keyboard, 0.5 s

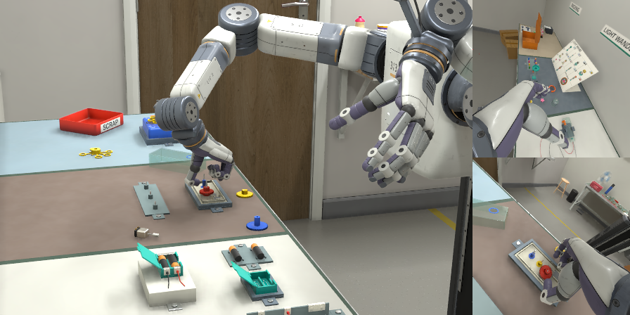R -59 617 1670, -9 99 13, 84 1 55, 31, tips 15 15 107, 16 78 108, 6 44 72, -10 41 63, -22 40 56. L 155 302 972, -77 63 -8, -28 -21 94, 96, tips 15 12 123, 21 -106 124, 4 -106 125, -13 -107 122, -28 -104 102. Base. Camera 652, 0 31 95, 100 -1 0

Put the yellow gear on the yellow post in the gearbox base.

R> d31 r10 w4 i5 q18 j6 x2 thumb 0 1 0 middle 0 -1 1 ring 0 0 2 little 0 0 4
